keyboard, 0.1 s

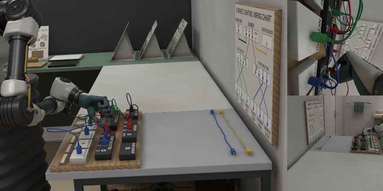R -159 465 1405, 37 53 -76, 90 0 44, 2, tips 17 34 124, 16 58 125, 7 45 65, -10 43 57, -21 42 52. Base. Camera 1363, -1 25 97, 100 6 0

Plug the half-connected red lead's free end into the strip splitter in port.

> f2 x2
